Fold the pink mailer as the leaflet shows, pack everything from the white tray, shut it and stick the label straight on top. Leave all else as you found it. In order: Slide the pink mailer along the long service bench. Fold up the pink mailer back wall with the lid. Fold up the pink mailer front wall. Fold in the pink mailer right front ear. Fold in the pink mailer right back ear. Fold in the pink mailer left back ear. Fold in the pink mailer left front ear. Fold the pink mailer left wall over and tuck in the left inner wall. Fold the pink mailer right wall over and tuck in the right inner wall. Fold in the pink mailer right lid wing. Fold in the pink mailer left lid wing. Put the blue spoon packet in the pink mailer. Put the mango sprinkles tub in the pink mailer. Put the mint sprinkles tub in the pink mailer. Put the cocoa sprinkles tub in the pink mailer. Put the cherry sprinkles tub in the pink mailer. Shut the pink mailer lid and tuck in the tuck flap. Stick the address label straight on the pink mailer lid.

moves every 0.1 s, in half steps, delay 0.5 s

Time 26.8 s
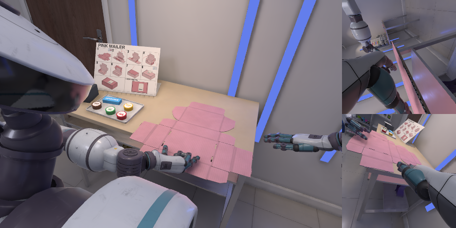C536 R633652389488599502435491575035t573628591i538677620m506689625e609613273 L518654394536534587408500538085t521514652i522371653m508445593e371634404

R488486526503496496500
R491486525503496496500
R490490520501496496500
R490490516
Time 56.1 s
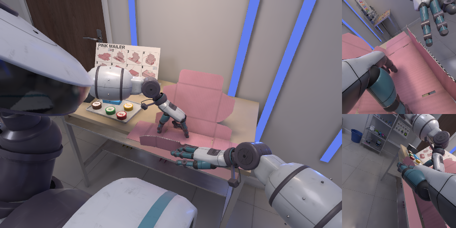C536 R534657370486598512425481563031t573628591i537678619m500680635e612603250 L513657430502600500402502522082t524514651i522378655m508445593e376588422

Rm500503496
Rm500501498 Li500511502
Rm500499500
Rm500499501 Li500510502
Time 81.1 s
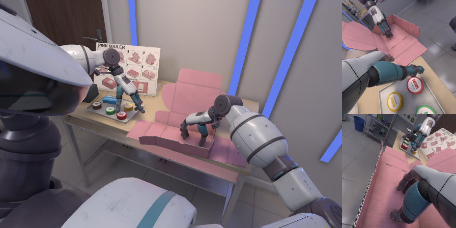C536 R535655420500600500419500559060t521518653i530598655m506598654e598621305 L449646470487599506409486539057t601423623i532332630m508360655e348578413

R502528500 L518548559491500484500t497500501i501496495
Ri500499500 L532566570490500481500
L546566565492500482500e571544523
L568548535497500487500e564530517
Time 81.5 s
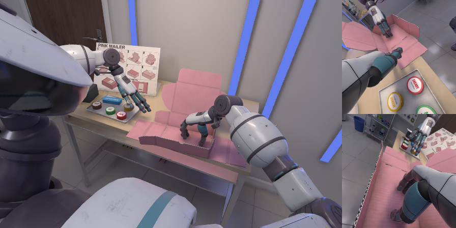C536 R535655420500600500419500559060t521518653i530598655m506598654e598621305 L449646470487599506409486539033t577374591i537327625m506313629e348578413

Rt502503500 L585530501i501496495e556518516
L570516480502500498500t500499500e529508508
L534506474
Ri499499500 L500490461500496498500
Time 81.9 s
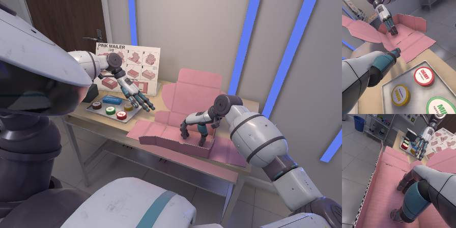C536 R535655420501600500419500559060t521518654i530598655m506598654e598621305 L455655481498600500408499540034t572372591i537325623m506311626e356585416

Rt501502500 L481478443500492498500
L481472433500492500500t501501500i500497497e427480477
L494474429498490500500i500499498e439476479
L506474422500486502500t499500500e447474481
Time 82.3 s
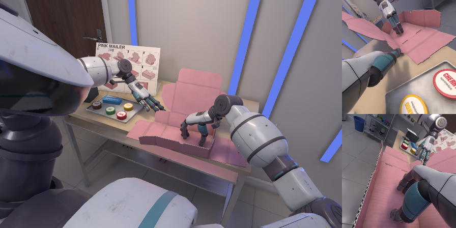C536 R535655420500600500419500559059t522519653i530598655m506598654e598621305 L469661481502600499408503539034t573372591i538324621m506311626e367590419

Re502506488 L508472412500482508500i501500499e449468479
L518460406504480521500i501498497e477450493
L528450406507478536500i502498497e516432512
Rt501504500 L547452422507478544500i501499499e559428529
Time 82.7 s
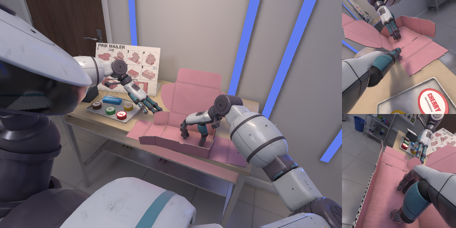C536 R535655420500600500419500559060t521518653i529597655m506598654e598621305 L466656468502600500406502534035t573372591i537323621m506311626e355588415

L560464445505476544500m501498497e594434538
Ri501500500 L564484468502478531500
L555506481501480516500m501498497
L543520489498482508500
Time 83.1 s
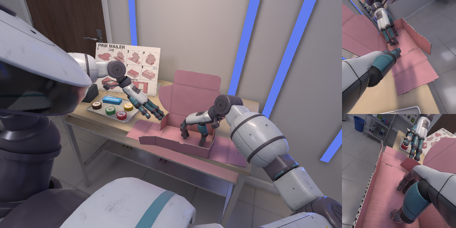C536 R535655420500600501419500559060t521517653i529597655m506598654e598621305 L467648449490600502402490520034t572372591i537323619m505312628e346579412

L536520495500484502500m500499500
L528518502500486500500m500500501
Rt501503501 L522514503500490500500m499500500
L513510505500494500500m499499499
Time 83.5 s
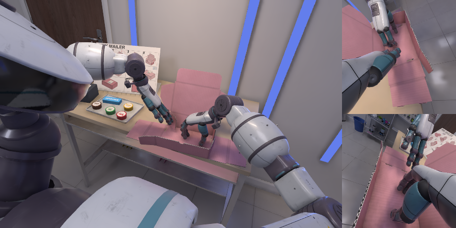C536 R535655420500600501419500559059t522519653i530598655m506598654e598620305 L478641437464593502407464503035t572372591i538322619m506311626e362566418

L505506503m499499499
Rt500503500 L484500501500508500500e482496496
L461496500500520500500m499499499e463492490
L447494507498526500500e450496485
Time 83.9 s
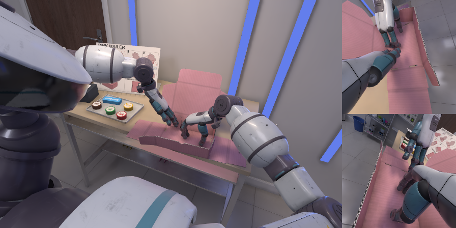C536 R535655420500600501419500559059t522518653i530598654m506598654e598620305 L484645436462592497408462492035t572372591i538322619m507310626e370567421

L445490521498526500500m499499498
L448498532498524502500m500501500
L458504546500522502500m500502501
L469512559500518502500m500502502
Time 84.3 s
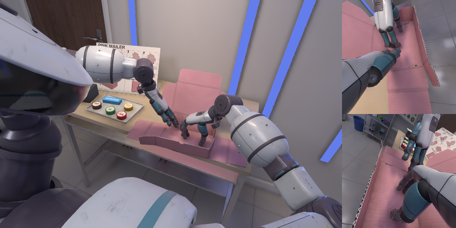C536 R535655420501600500419500559059t522518653i530598654m506598654e598620305 L483645435462593498408462494036t572372591i538322619m507309625e370567421

Ri500499501 L477518563500516502500
L458512534500512502500m500500501e473500490
L430502492
L411496465
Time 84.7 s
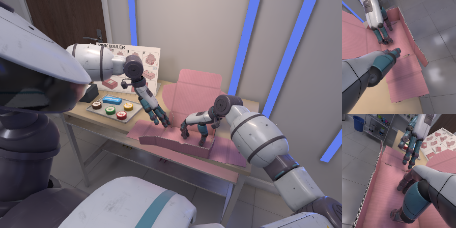C536 R535655420500600501419500559059t521518653i530598654m506598654e598620305 L471643440463593505408463512036t572372591i538322619m506309624e360567418

L409496456500498500500
L422500445498492500500e416494454
Ri500500499 L437502432498486502500
L447502421498484502500
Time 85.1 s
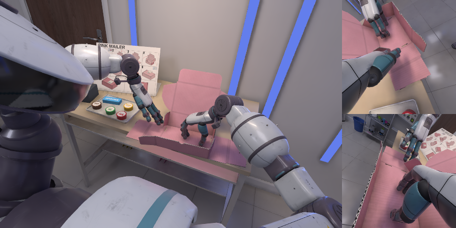C536 R535655420500600501419499559059t522518653i530597655m506598654e598620305 L463645449463593509410462522035t572372591i538322619m506310625e357569417

L452504416498486502500
Rt499503501 L467504411498490500500
L489504408498494500500e470496475
Ri500501500 L523506419
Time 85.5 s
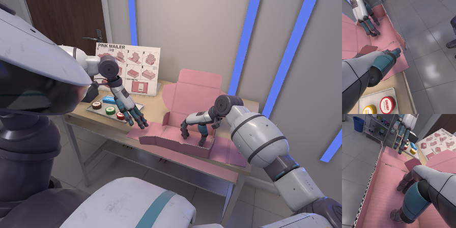C536 R535655420500600501419499559059t522518653i530597655m506598654e598621305 L444644437464593508409463518035t572372591i538322619m506310626e338569408

L553508440
L556500477
Rt501502500 L544488513m500497496
L535482548498502500500m498493492
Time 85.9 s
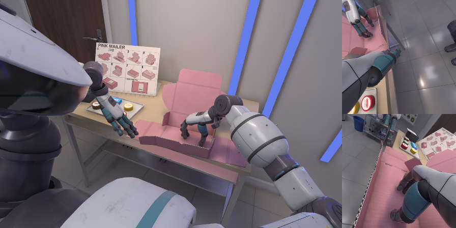C536 R535655420501600500419500559059t521518653i530597654m506598654e598620305 L435644418463593505408463510035t572372591i538322619m506310626e324570398

Ri500501501 L530486570500506500500
Rt503505500 L539486576500510498500m497485486e540488525
Rt504507500 L551484570499514496500m498483484
L556490563501518496500m500488487
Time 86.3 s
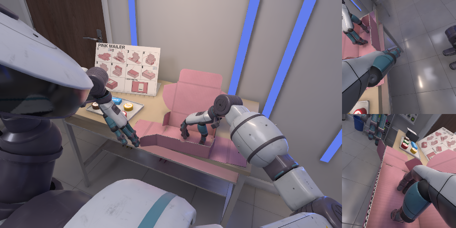C536 R535655420501600500419501559060t520517654i530597654m506598654e599621306 L443644408462593504408462510030t572372591i538322619m508320636e328569401

Rt504507499i500502500 L556504555500522498500m499489486
L565508552500524500500e572500537
Rt505507500 L571514550500526500500e582500538
Rt505509500 L577518543502526500500m499496495
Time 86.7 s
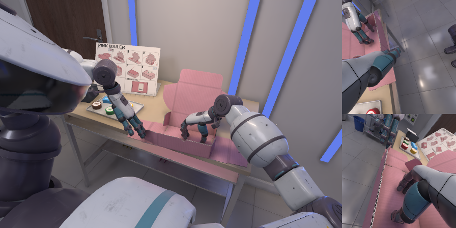C536 R535655420500600501419500559061t519516654i530596655m506598654e598620305 L450640421462592506409461515033t572372591i538322619m506315631e336567406

L579520535502526498500m500497496
L568528516500524500500
Rt505509500 L560526504500524500500m501502503
Rt505510500 L548522496500522498500m501504506e549506512
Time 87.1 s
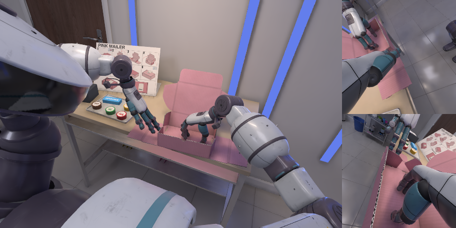C536 R535655420500600501419499559061t520516653i530597655m506598654e599621305 L462641432464593511412462530038t572372591i538322619m506304617e349567414

L535520489500518498500i499500500m501506509
Rt505510500 L523514488502514500500m500506508
L515514489502512500500
Rt506511500 L509508496500508500500t499500500m500503503
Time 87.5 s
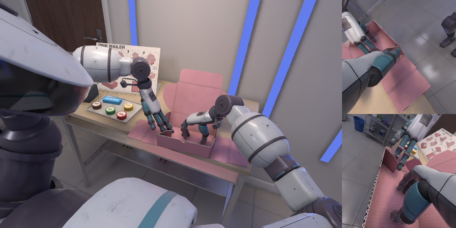C536 R536655420500600501419500559061t521516653i530598655m506598654e598621305 L478645437467593518420462546039t572372591i538323619m505301613e367570420

Li501499500
L489502514500490500500t501500500m500501501
Rt506511500 L470500528500478500500
Rt506511500 L448494524500472500500i501502502
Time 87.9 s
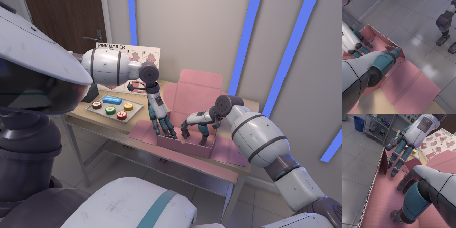C536 R536655420500600501419500559061t521517653i530598655m506598654e598620305 L485648435469592523426462555036t572372591i537323620m506308624e375571422

Ri499499500 L433490508500472500500i501503503e428488481
R494528499t506512500 L430488494500474498500i501500499e421486475
L432488482498476500500i500498498e422490473
L440494473498480500500e432492474
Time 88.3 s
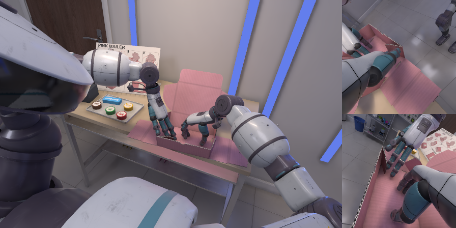C536 R536655420500600501419500559061t521517653i530599655m506598654e598620305 L483649436469592522424462553035t572372591i537322619m506310626e375571422

L446500472498482502500m503500500
L439492498498490500500i500499498
L423490525498496498500m506501501
Rt503508499i501499499 L410490518496494489500m506501501
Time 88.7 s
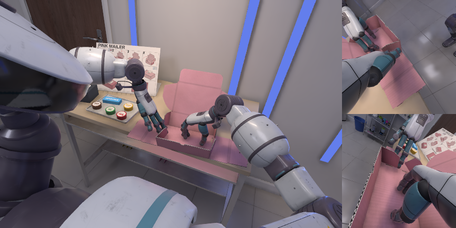C536 R536655420500600501419500559059t521518654i529598655m506598654e598620305 L470646436466593516415462536035t573372591i538324621m504310625e361570418

Rt502507499 L404498488494488480500i500498498m501500500
L404506462493482474500i500498498m499500500
Ri500499500 L411508449492482472500i500498497m498500500
Rt501506500i500500501 L442508463494488480500i500498497
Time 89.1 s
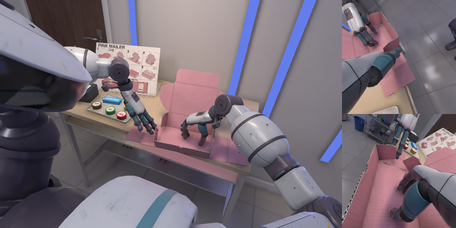C536 R535655420501600500419500559057t523521654i529599655m506598654e598619305 L456644433465593511410464526035t573372591i538323620m505310625e347569412

Rt501506500 L480506488498494491500i500498497
Li500498498
Rt501506500i500501500 L505504505498500502500
Li500498497
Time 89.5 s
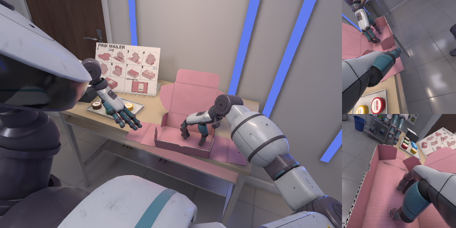C536 R535655420501600500419500559057t523520653i530597654m506597654e598619305 L437643429480598505404479517035t573372591i538322620m507311626e323572397

Rt500505500i499501500 Li500500499
Lt509505501i499505505m500501501
Rt500504500 Lt525529518i497512513m499512511
Ri500502500 Lt522564541i494529525m499526520
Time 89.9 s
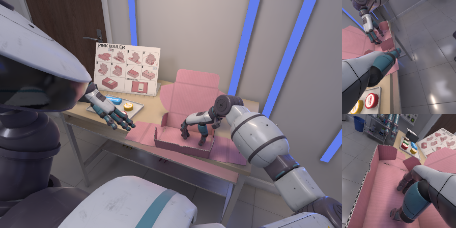C536 R535655420500600500419500559057t523520653i530597655m506598654e598620305 L432644425486599503402486513035t573372591i538323620m507311626e312574387

Lt489596556i494540528m499549525
Lt435608544i496530518
Rt500503500 Lt433578522m500525508
Lt451543501i499508503m500512501
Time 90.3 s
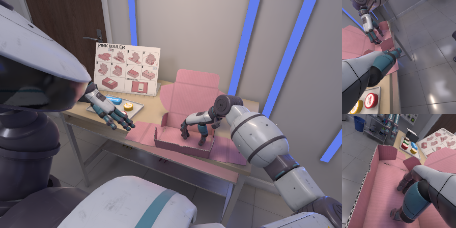C536 R535655420500600500419500559057t522520653i530597654m506598654e598620305 L432644425486599502402486514036t578375592i537325622m507312627e312574387

Ri500502501 Lt481518496
Lt490507498m500504500
Rt499502501i500503501 L500504502499500496500t495496501i500507502m500503500
Rt499502500 L493522492497498475500t497490501i500510501m500505500
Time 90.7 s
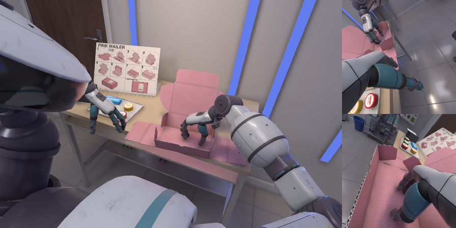C536 R535655420500600500419500559057t522520653i530597654m506598654e598620305 L432644425486599502402486514103t557486655i531365651m506361654e312574387

L485542483494496452500t499487501i500512501m500508500
L480548477493494443500t500489500i500511500m500510500
Rt498501500 L483544482495494446500t500490500i500510500m500511500
Ri500504500 L491540486495496454500t500491500i500505500m500511500
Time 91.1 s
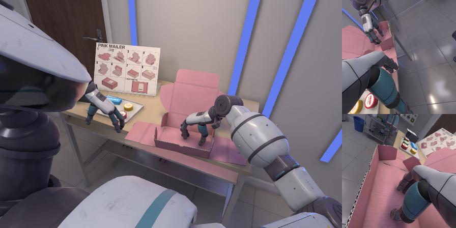C536 R535655420500600501419500559057t522519653i530597655m506598654e598620305 L432644425486599502402486514119t523514652i530370653m506369654e312574387

L497532495496496471500t500495500i500505500m500511500
Rt499501501 L500520500497498485500t500496500i500505500m500505500
Ri500504500 L502512500498500491500m500505500
L502510502499500494500t500497500i500502500m500501500
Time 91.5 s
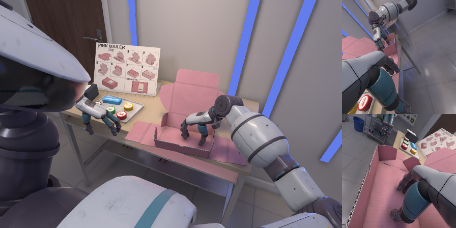C536 R535655420500600501419499559058t522519653i530597655m506598654e598620305 L430651421519598499402519511095t521498653i530385655m506380654e302577375

L502510502499498494500t500492500i500505500m500503500
Rt498501500i500501500 L502510502499498494500t500501500i500501500m500501500
L502510502499500496500t500502500i500499500m500501500
L502510502499500496500
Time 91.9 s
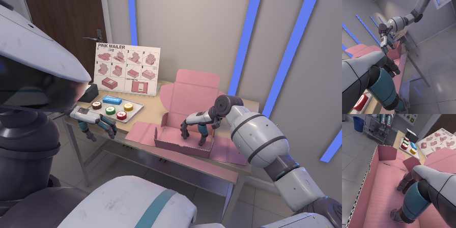C536 R535655420500600501419500559059t522519653i530598655m506598654e598620305 L430655419537593497408537508079t521491653i530393655m506391654e298578368

Ri501500500 L504510501499500494500
L504510503499500494500
Rt498500500 L502510502499500494500
Ri500499500 L502512500499500496500
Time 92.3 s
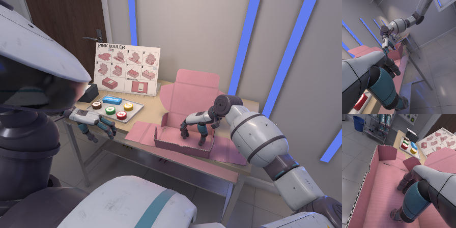C536 R535655420500600500419500559059t522519653i530599655m506598654e598620305 L430657419541591498409542507073t521488654i530396655m506393654e298578368

L502512500499500496500
L504510503499500494500
Ri500499500 L502510502499500494500
L502510502499500494500
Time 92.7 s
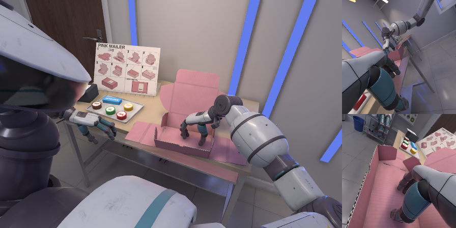C536 R535655420500600500420500559060t522519653i530599655m506598654e598620305 L431658419545589497411545507076t521490654i530394655m506393654e298579368

Ri500498500 L504510501499500496500
L506510501499500496500e500514498
L504510501499500494500e497518493
L502512500499498494500e498522491
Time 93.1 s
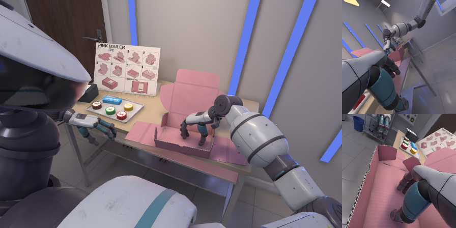C536 R535655420500600500420500559060t522518653i530599655m506598654e598620305 L431660418549587497413549507076t521490653i530394655m506393654e298580368

L502510502499498494500e498520491
Ri500497500 L504512503499500496500e499522494
Rt498501501 L503514505499500496500e501528494
L503518507499500496500e500532492
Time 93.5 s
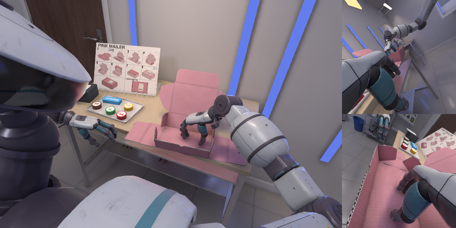C536 R535655420500600500419500559060t521518653i530599655m506598654e598620305 L431662418553585497415553506076t521490653i530394655m506393654e298581368

L503518507499500494500e503534495
Rt498501500 L505516505499500494500e503526496
L505516505499500496500e503524496
L507516508499500496500e503524496
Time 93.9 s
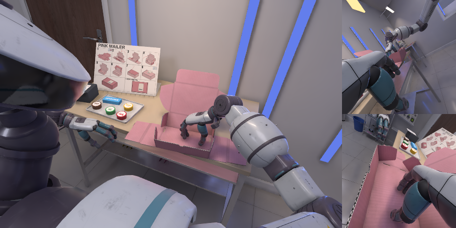C536 R535655420500600500419500559060t521518653i530598655m506598654e598620305 L432663418556583497417556506076t521490653i530394655m506393654e298586366

L505518505499500496500e503528495
Ri501500500 L505516505499500496500e503526495
L505518505499500496500e504530493
L505516507501500494500e504528493
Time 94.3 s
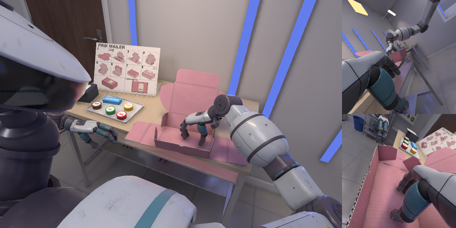C536 R535655420501600500419500559059t521518654i530597655m506598654e598620305 L432666419560580496420560505076t521490653i530394655m506393654e298592365

L503518505499500494500e504526493
Ri500501500 L513528507500500492500e510550490
L530550514499500484500e528600483
Rt498501500i499501500 L550558516498500481500e547634479
